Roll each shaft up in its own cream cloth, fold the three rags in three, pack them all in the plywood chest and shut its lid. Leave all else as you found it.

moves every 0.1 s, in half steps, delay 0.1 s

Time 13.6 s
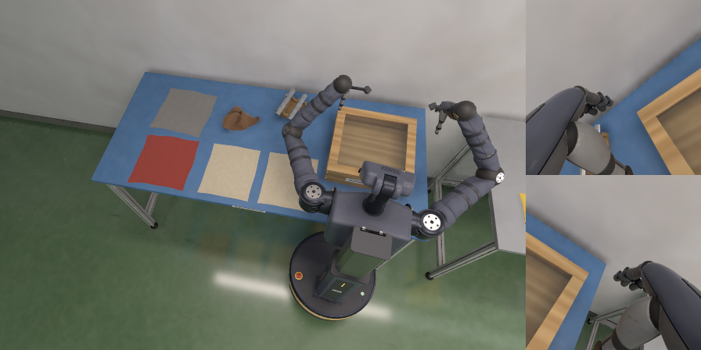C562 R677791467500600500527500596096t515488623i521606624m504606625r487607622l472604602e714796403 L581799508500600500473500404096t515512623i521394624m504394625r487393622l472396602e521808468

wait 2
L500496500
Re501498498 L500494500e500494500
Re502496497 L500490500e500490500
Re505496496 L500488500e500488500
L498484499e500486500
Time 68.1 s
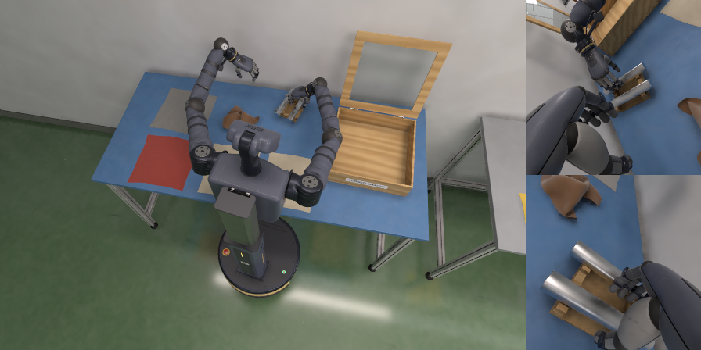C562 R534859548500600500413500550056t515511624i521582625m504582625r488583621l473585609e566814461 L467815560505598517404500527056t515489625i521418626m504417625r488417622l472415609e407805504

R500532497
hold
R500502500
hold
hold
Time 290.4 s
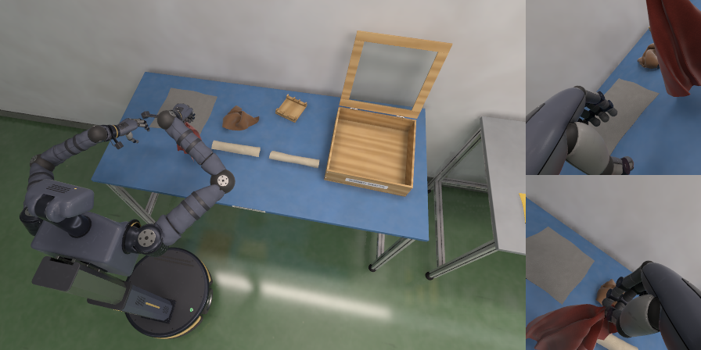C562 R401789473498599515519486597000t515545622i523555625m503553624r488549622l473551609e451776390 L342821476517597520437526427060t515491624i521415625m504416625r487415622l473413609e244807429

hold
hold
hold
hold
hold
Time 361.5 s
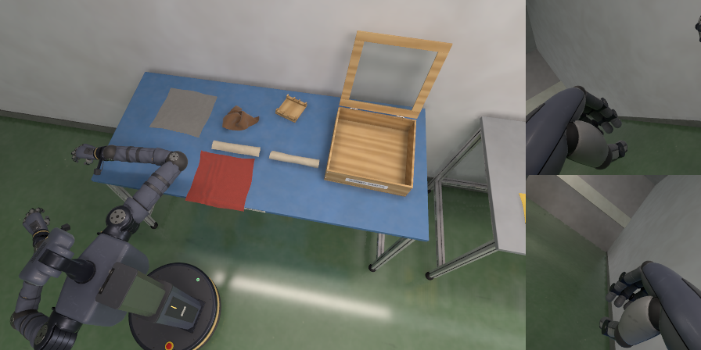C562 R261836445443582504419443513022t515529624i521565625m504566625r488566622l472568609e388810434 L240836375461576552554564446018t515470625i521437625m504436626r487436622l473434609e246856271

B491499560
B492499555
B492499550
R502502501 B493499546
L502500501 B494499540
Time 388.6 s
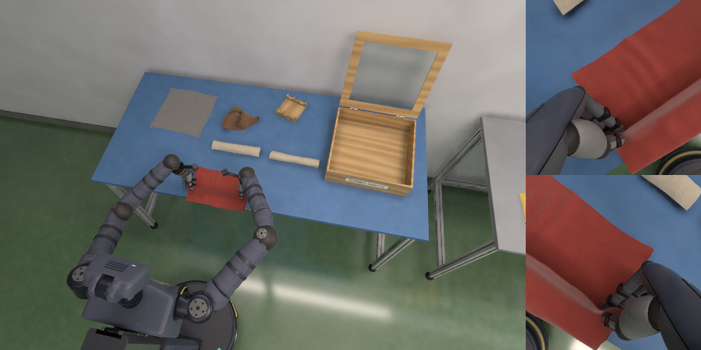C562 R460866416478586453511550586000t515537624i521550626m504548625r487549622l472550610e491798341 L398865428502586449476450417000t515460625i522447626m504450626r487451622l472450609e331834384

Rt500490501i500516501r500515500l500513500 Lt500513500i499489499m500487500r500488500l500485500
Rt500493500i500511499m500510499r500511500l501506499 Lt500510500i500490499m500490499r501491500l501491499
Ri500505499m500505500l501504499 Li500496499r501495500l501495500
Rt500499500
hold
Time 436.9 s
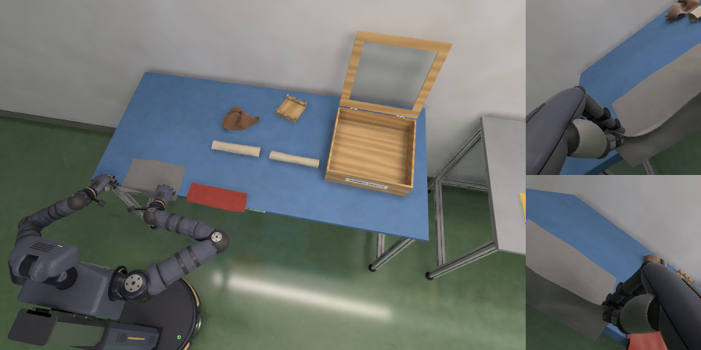C562 R369855415494595529513472595000t514540625i522551626m503549626r487547622l473549610e444813344 L307854428517595525475529408000t514460625i521449626m504449625r487453622l472451609e221850376

R508500532467500507500 L507502533467500507500
R508506532467500507500e487480523 L507504533467500507500
R507508531465500509500 L508506532467500507500
R508506532467500510500 L507506531467500507500
R508508532468500508500 L505508532467500507500
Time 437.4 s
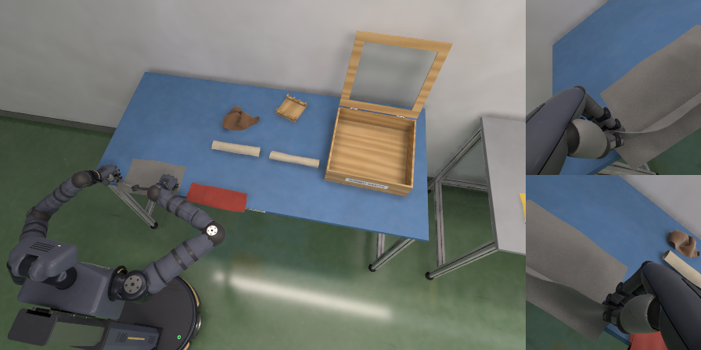C562 R371856423487599498513504599000t514540625i522551626m503549626r487547622l473549610e439809350 L308856436510599493474496404000t514459625i521449626m504449625r487453622l472451609e232845386

R508512532467500507500 L507512533467500507500
R507518533467500507500 L508518532468500508500
R507524533467500507500 L508524532468500508500
R507530531467500507500 L507530533467500507500
R507534531468500508500m501495497 L507534533467500507500
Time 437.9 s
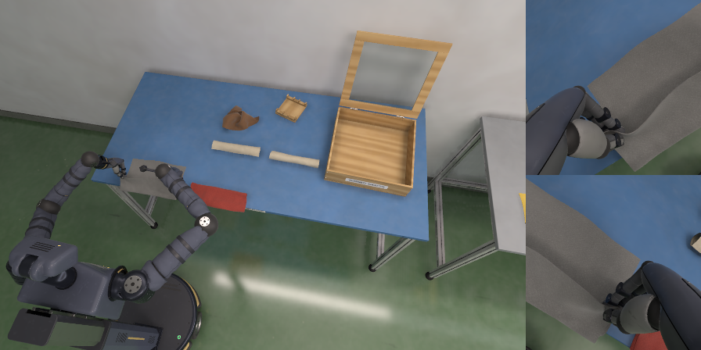C562 R373861431481592466512536592000t514541625i522551626m503549626r487547622l473549610e430810361 L310861444504592461475464410000t514459625i521449626m504449625r487453622l472451609e245839393

R507532531471500505500 L507532531471500508500
R505520519482500504500e468500528 L502518517484498505500
R501506506e491496508 L499506504e509502502
L498498499e496494502
Le496492502
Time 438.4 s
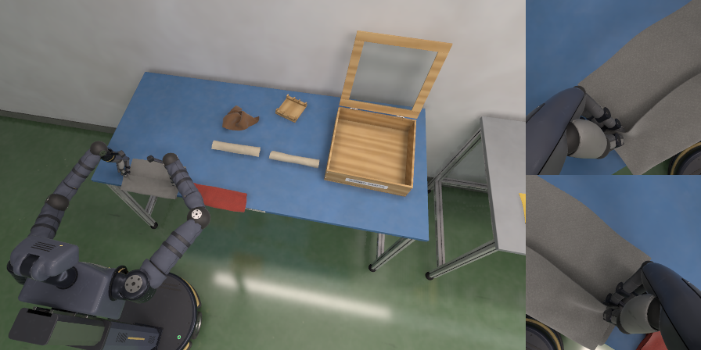C562 R373865434478586453510550586000t514541625i522551626m503550626r487547622l473549610e423812366 L311865447502586449476450416000t514459625i521449626m504449625r487453622l472451609e252836396

hold
hold
hold
hold
hold
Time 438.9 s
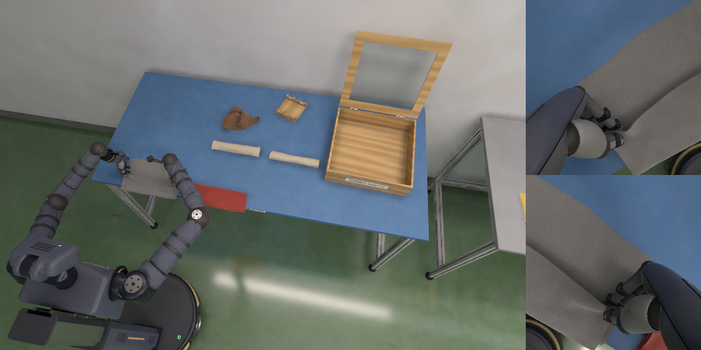C562 R373865434478586454510549586000t514541625i522551626m503550626r487547622l473549610e423812366 L311865447502586449477451416000t514459625i521449626m504449625r487453622l472451609e252836396

hold
hold
Rt503517493i498489495m501497497r500502500l499501500 Lt502483493i499510496m500503498r500498500l500499500
Rt502505497i499499499m501505499r500508500l498508501 Lt502495497i499500499m500496499r500492501l499494501
Rt501491499i499512500m501511499r499515500l499515500 Lt501509499i499489501m500488500r499484501l499485501
Rt501486500i499515500m500512499r500517500l500514500 Lt501514500i499485500m500487500r500481501l500483500
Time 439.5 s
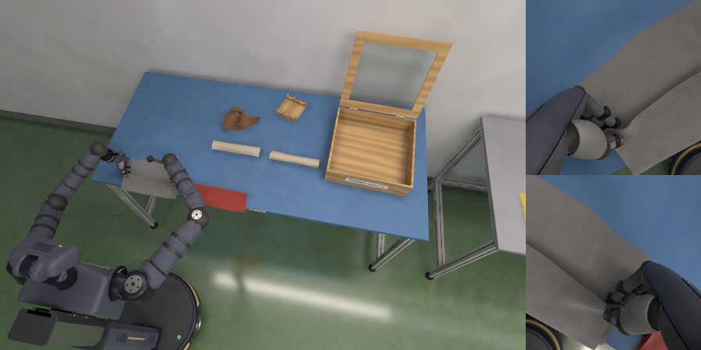C562 R373865434478586454510549586000t514541624i521554626m504555625r487554622l471556610e423812366 L311865447502586449477451416000t514460624i521446626m504444625r487446622l471445610e252836396

Rt502484501i499516500m500513500l501512499 Lt501516501i500483500m500488501r500487500
Rt500491501i500507500m500508501 Lt500508500i500493499m500494500r501494499l501493499
Rt500497500i500501499m500503501 Li500499499m500498500
Rr500501500l500502500
Rt500501500
hold
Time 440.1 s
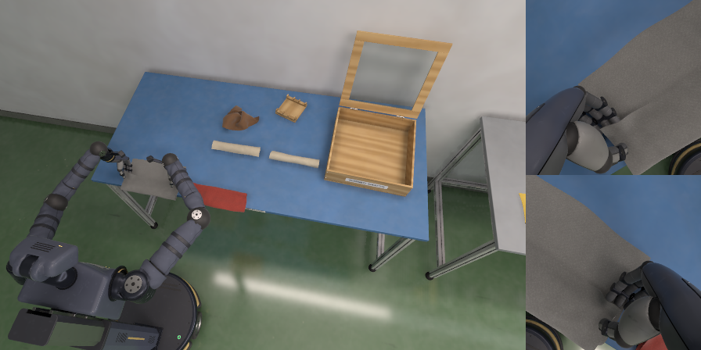C562 R373865434478586454510549586024t515527624i521567625m504566625r487567622l472569609e423812366 L311865447502586449477451416024t515473624i521433625m504433625r488433622l472431609e252836396

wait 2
R503490512 L503490512
R508480526 L505480526
R508476532 L508476532
R506476528501500498500 L508476529
R502468517510500497500 L504468518510500497500
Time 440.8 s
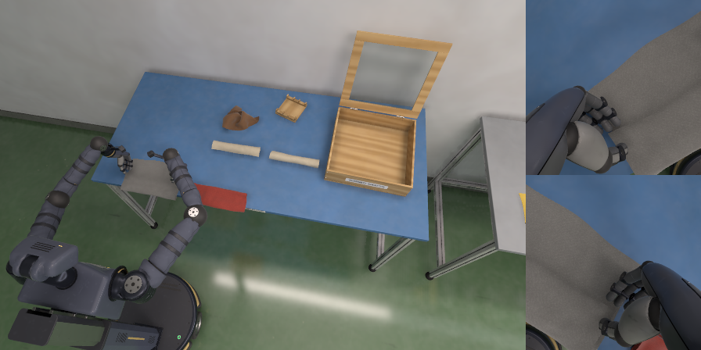C562 R375861441478586454510549586024t515527625i521567625m504566625r487567622l472569609e419810369 L312861454502586449477451416024t515473624i521434625m504433625r488433622l472431609e257830398

R501460506518500496500 L501460506518500496500
R500456497522500494500 L498458496524500496500
R501460496522500494500 L499460494522500494500
R500478497 L500476497512500497500
hold
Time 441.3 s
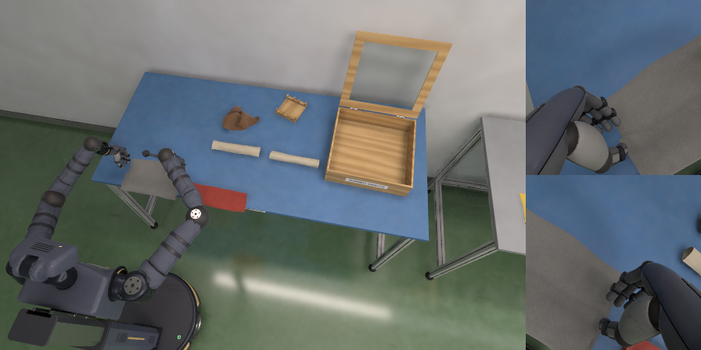C562 R375851441481593469512534593024t515527625i521567625m504566625r487567622l472569609e424806365 L312851454505593464475467409024t515473624i521434625m504433625r488433622l472431609e252830397

R499502502500500500500
hold
R500498497503500500500t500496500i500504501m500504500r500504500l500504500 L500498497503500500500t500505500i500495500m500495500r500495500l500495500
R498496483515502497500t500487500i500512501m500513500r500511500l501512500 L497496485515500497500t500513500i500487500m500487500r500488500l500487500
R495494471528502494500i500512500r500511500e542490462 L492494471528500494500r500488500
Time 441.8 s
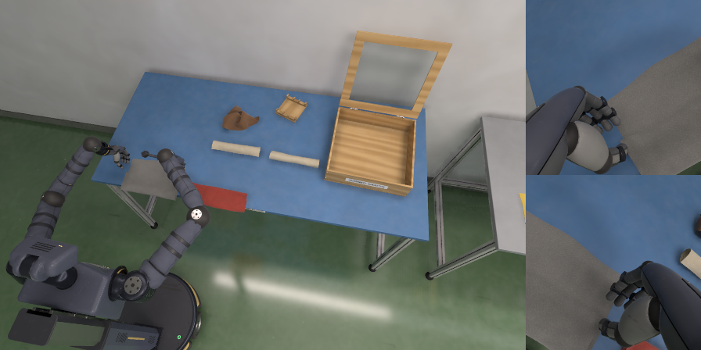C562 R375852441482595473513529595033t515523625i521571626m504571626r487571622l472574610e426806363 L312851454505595469475471408034t515477624i521428625m504428625r488428622l472426609e249832396

R491492463532500492500r500509500l500508500 L491494463532500492500
R489490461533500493500 L491492460533500493500
R491494463533500493500 L492494461533500493500
R491498463533500493500 L493496464532502492500e446522471
R491498463533498493500 L493498464532502492500
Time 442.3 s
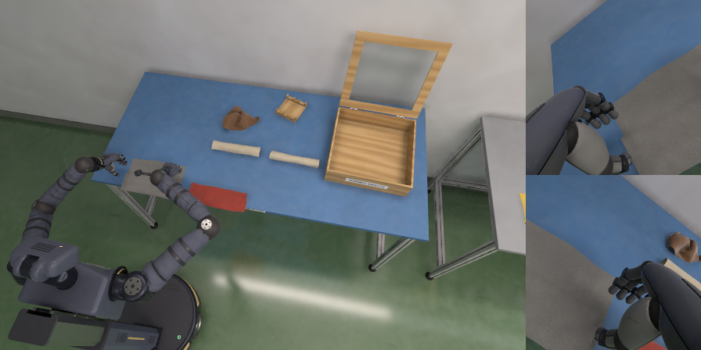C562 R373850432489599505514497599050t515515624i521579625m504579625r487580622l472581610e437805352 L310850445512599500474503404050t515486624i521421625m504420625r488420622l472418609e234841389

R490498464533498493500 L493500464533500493500
R491508463532500492500 L493508464533500493500
R493518464532500492500 L493516464533500493500
R493522464533500493500 L491522463532500492500
R491522463533500493500 L491524463532500492500
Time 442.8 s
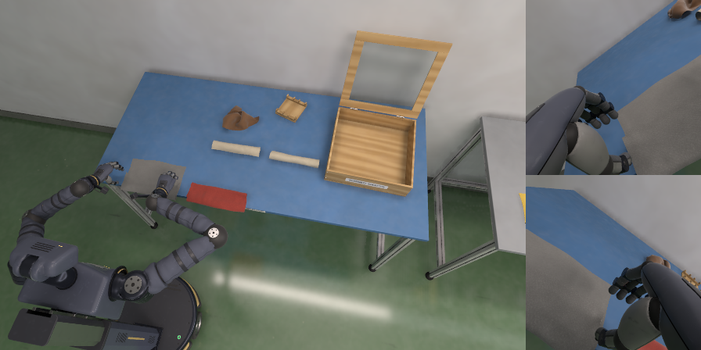C562 R371852423495593536512465593050t515514625i521579625m504579625r487580622l472581610e443812345 L308852436518593532475535410050t515486624i521421625m504420625r488420622l472418609e222849378

R490522464535500491500 L491524463533500493500
R491524465535500491500e502536491 L493524464533500493500
R493524464533500493500e500540490 L493524464533500493500
R491524465533500493500e500548490 L491526465533500493500
R493526467535500491500e496550492 L492526468533500493500
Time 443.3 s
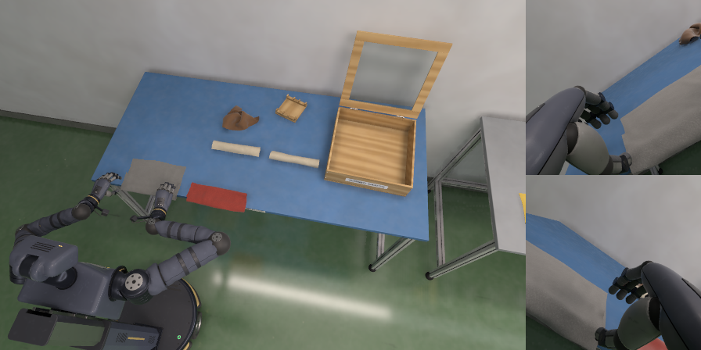C562 R369858414500577564509436577050t515514625i521579625m504579625r487580622l472581610e444823342 L307858427524577559478563426050t515486624i521421625m504420625r488420622l472418609e213859362

R492530471535500491500 L493530469533500493500
R495542481531500493500 L495542481532500492500
R499554492528500494500 L498552493529500492500
R500558497526500492500e479548504 L500558497526500495500e502532451
R498554499525500494500e478542508 L500554497525500497500e505526461
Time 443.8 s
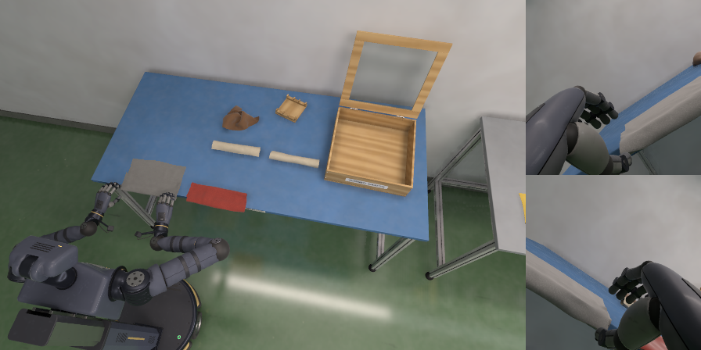C562 R368869409505556583504417556050t515514625i521579625m504579625r487580622l472581610e440837341 L306869422528556578482583447050t515486624i521421625m504420625r488420622l472418609e211868346

R497532500515500497500 L501534498515500497500
R500510500 L500512500
hold
hold
R501500511 L501498511
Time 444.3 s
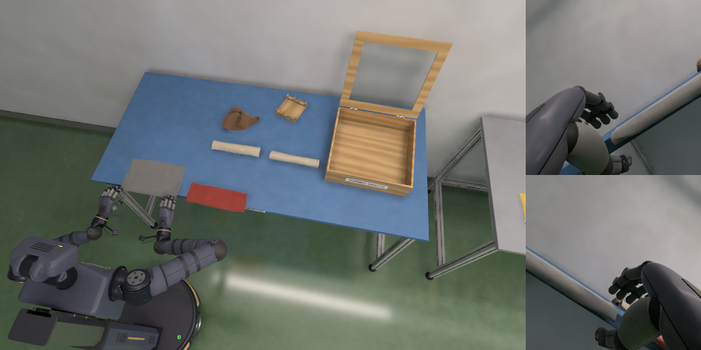C562 R368873410505550587503413550050t515514625i521579625m504579625r487580622l472581610e439841342 L306873422529550582483587453050t515486624i521421625m504420625r488420622l472418609e212870343

R504500524 L504498524
R506500528 L506500528
R506500528 L506500528
R506500528 L506500528
R508500526 L506500528
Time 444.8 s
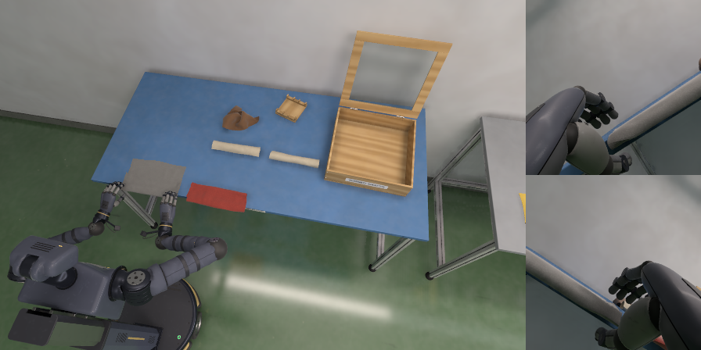C562 R369873417505550586503413550050t515514625i521579625m504579625r487580622l472581610e438840343 L307873429528550582483586453050t515486624i521421625m504420625r488420622l472418609e215871346

R508498526e497490510 L506498528
R506496525 L506496525
R504488518 L503488515
R499478507 L501478506
R500472500 L500472500
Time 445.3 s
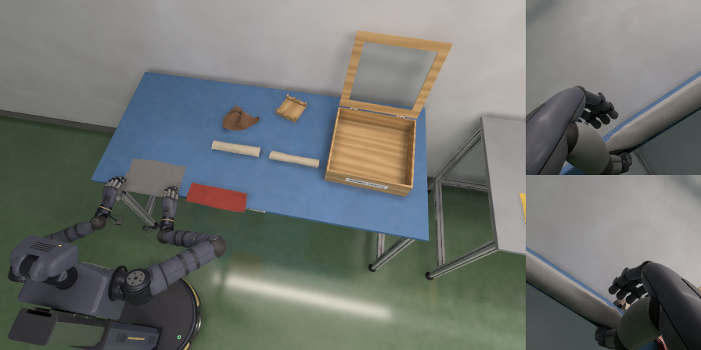C562 R371871422505550586503413550050t515514625i521579625m504579625r487580622l472581610e438837344 L308871435528550582483586453050t515486624i521421625m504420625r488420622l472418609e217871350

R501474498 L500474500
R501484498 L500484500
R500494500
hold
hold
R499500494t500505500i500496500m500495500r500495500l500497500 L499502494t500495500i500504500m500504500r500504500l500505500e494494501
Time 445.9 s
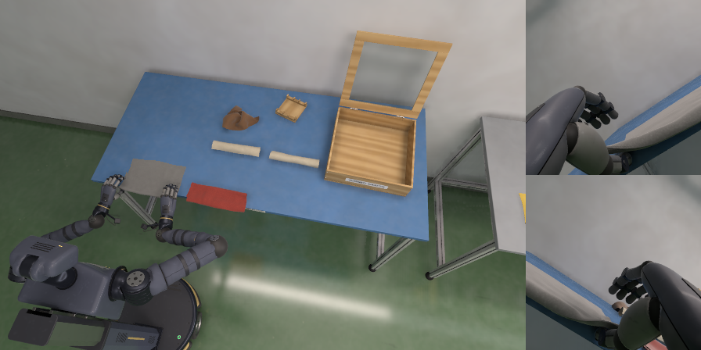C562 R371867422505550586503413550050t515514625i521579625m504579625r487580622l472581610e439836344 L308867435528550582483586453050t515486624i521421625m504420625r488420622l472418609e217870351

R497502490t500506500i500495500 L497504490t500494500i500505500m500505500r500505500l500506500
Rt500506500i500495500m500495500r500494500l500497500 L498502493i500505500m500505500r500505500l500506500
R498502496t500505500i500495500m500495500r500494500l500496500 Lt500496500i500505500m500505500r500505500l500506500
Rt500504500i500495500m500495500r500494500 L500500500t500497500i500505500m500505500r500505500l500506500
Rt500504500i500495500m500495500r500494500l500497500 Lt500497500i500505500m500505500r500505500l500505500
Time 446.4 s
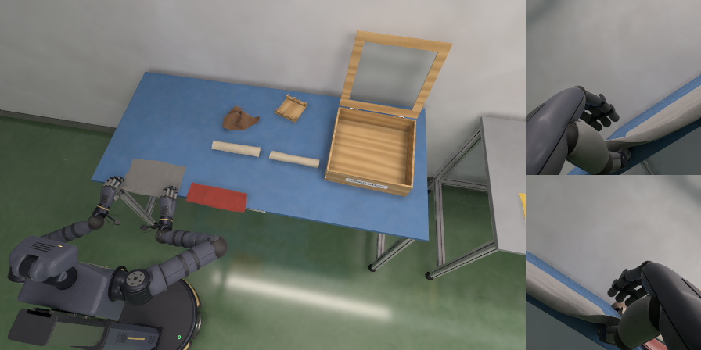C562 R370868421505550586503413550036t515521625i521573625m504572626r487572622l472577610e439836344 L308868433528550582483587453038t515480624i521427625m504427625r488427622l472426609e216869351

Rt500504500i500495500m500495500r500494500l500496500 Lt500497500i500505500m500505500r500505500l500505500
Rt500505500i500495500m500495500r500494500l500496500 Lt500497500i500505500m500505500r500505500l500505500
Rt500505500i500495500m500495500r500494500l500496500 Lt499497500i500505500m500505500r500505500l500505500
Rt500505500i500495500m500494500r500494500l500495500 Lt499497500i500505500m500505500r500505500l500505500
Rt500505500i500495500m500495500r500494500l500495500 Lt500496500i500505500m500505500r500505500l500505500
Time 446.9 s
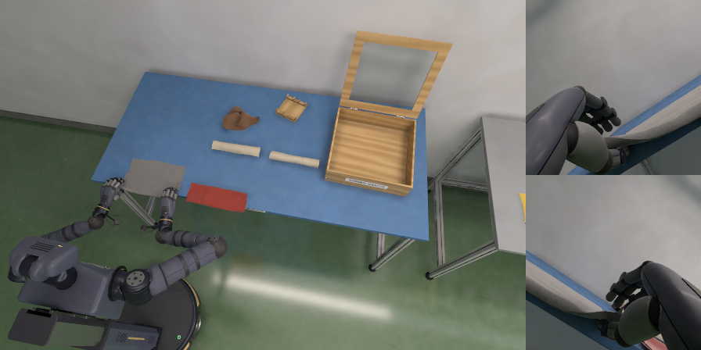C562 R370868421505550586503413550022t515528625i521565625m504564626r487563622l472571610e439836344 L308868433528550582483586453026t515476624i521435625m504435625r488434622l472434609e216869351

Rt500505500i500495500m500494500r500494500l500494500 Lt500496500i500505500m500505500r500505500l500505500
Rt500505500i500495500m500494500r500494500l501494500 Lt500496500i500505500m500505500r500505500l500505500
Rt500505500i500495500m500494500r500494500l501494500 Lt500496500i500505500m500505500r500505500l500505500
Rt500505500i500495500m500494500r500494499l500494500 Lt500496500i500505500m500505500r500505500l500505500
Rt500505500i500495500m500494500r500494499l500494500 Lt500496500i500505500m500505500r500505500l501505500
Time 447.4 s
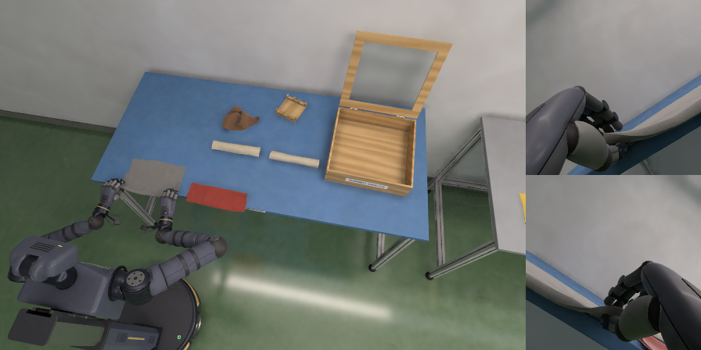C562 R370868421505550586503413550008t515534625i521558625m504556626r487555622l473563610e439836344 L308868433528550582483586453014t515471624i521442625m504442625r488441622l472441609e216869351

Rt500505500i500495500m500494500r500494500l500494500 Lt500496500i500505500m500505500r500505500l501505500
Rt500506500i500494500m500494500l500494500 Lt500495500i500506500m500505500r500505500l500505500
Rt500508499i500494499m500495499l500494499 Lt500495500i500506499m500505500r500505500l500505500
Rt500507499i500493498l500494499 Lt500495500i500506499m500505500r500505500
Rt500512496m500495497 Lt500495500m500504500r500504500
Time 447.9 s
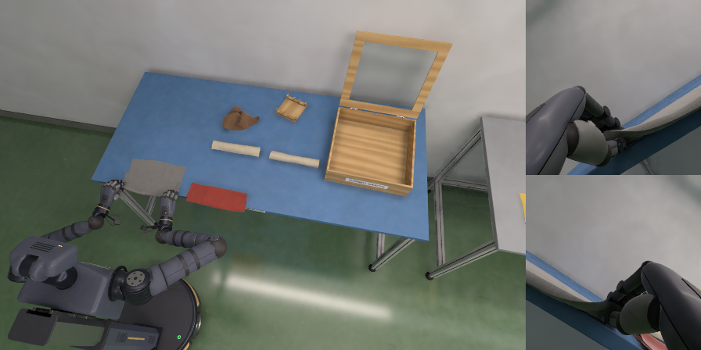C562 R370868421505550586503413550000t515537626i521553626m504550627r487547622l472553609e439836344 L308868433528550582483586453000t515464624i521450626m504450626r488450622l472450609e216869351

Rt501519493i499490496m501493496 Lt500494500
Rt502524491i499488495m501491495 Lt500496499i500502499
Lt501488496i499506497m500503498
Lt501481493i499510496m501505497
Lt502477492i499511495m501506497
Lt502478492
hold
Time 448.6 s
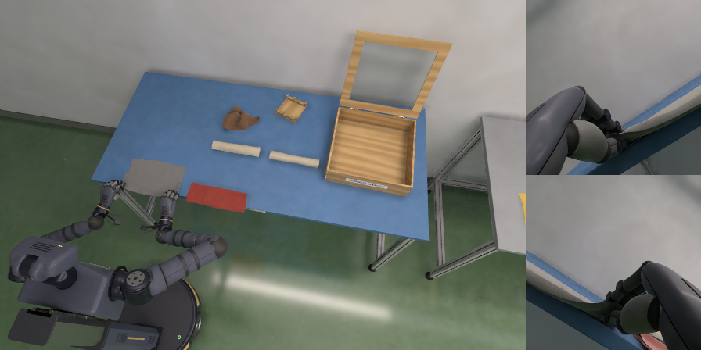C562 R370868421505550586503413550000t515538626i522552626m503550627r487547622l472549609e439836344 L308868433528550582483586453000t515464625i523453625m505453625r488453622l472451609e216869351

hold
hold
hold
R499492489 L496492489
R496484479497500500500 L494484478497500500500
R495480474493500502500e508486496 L492480474494500501500
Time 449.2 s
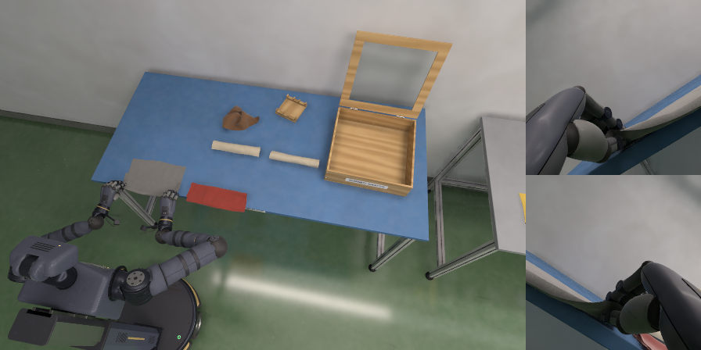C562 R370867419505550586503414550000t515538626i522552626m503550627r487547622l472549609e440836343 L308867432528551581483586452000t516462625i524451625m505453626r488453622l472451609e214869350

R495480474493500502500 L492480474493500502500
R496482476492500501500 L494482475492500504500
R496482476490500503500 L496480476490500503500
R494478478490500503500 L496478479489500501500
R496474479488500503500 L496476479488500503500
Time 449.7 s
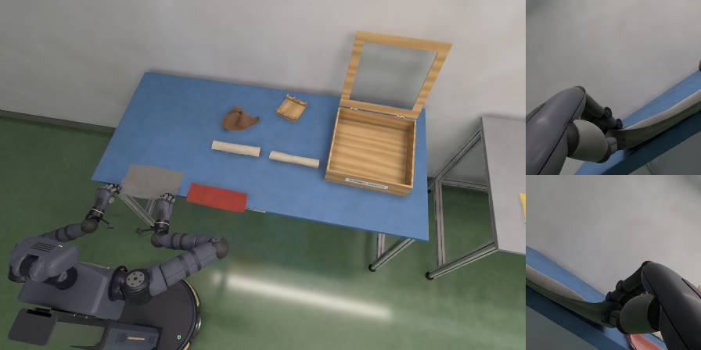C562 R369862412504557582505418557000t515538626i522552626m503550627r487547622l472549609e442833341 L306862425528557577482582446000t516462625i524451625m505453626r488453622l472451609e211865351

R496472482485500503500 L496474482485500503500
R495472484483500502500 L497472485485500503500
R497472485483500502500e505472504 L497472485485500503500e499478527
R497474485485500503500e505472504 L497474485485500503500
R497484490490500503500 L499484489490500503500
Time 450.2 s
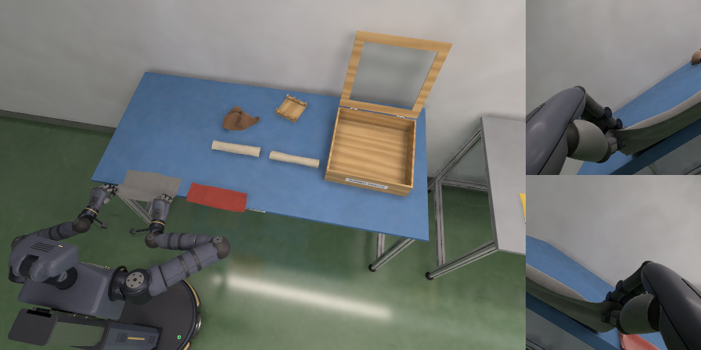C562 R368855407503568573507427568000t515538626i522552626m503550627r487547622l472549609e444826341 L305855420526568569480573435000t516462625i524451625m505453626r488453622l472451609e210861357

L499494494496500502500
L500498500
R500500500
hold
hold
